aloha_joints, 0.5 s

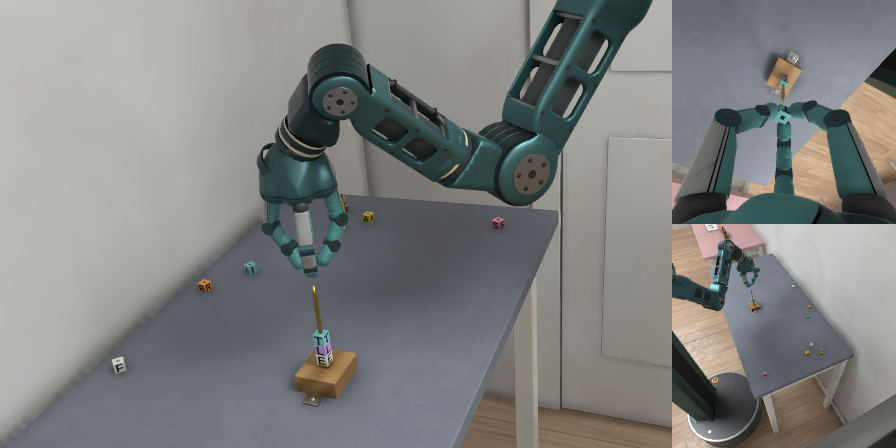R joints -64 29 104 -30 -102 -146, 326 388 190, 0 0 -100, -96 -26 0, 16, tips 0 -17 152, 14 8 152, -13 8 152. Torso joints 717. Camera -310 957 644, 64 -63 -43, -73 -67 -12
[-1.121, 0.498, 1.820, -0.518, -1.780, -2.540, 0.11, 0.000, -0.017, 0.152, 0.014, 0.008, 0.152, -0.013, 0.008, 0.152, 0.717]

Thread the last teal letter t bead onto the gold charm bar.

[-1.120, 0.471, 1.798, -0.512, -1.738, -2.517, 0.00, 0.000, -0.012, 0.150, 0.007, 0.004, 0.149, -0.006, 0.004, 0.149, 0.717]
